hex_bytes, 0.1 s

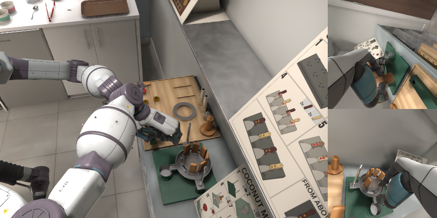R 30 811 547, 12 99 2, 92 -10 -38, 14, tips 21 34 153, 23 82 155, 9 54 93. L -29 893 649, 73 66 15, -19 -2 98, 10, tips 24 -36 133, 27 -76 136, 8 -56 79. Base. Camera 1027, 1 76 65, 100 -2 0

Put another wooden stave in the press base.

8457217CF8147F369EE1D8008008008008008008008008007FB7D77BC7ED6717F5FFF800800800800800800800800800800800800
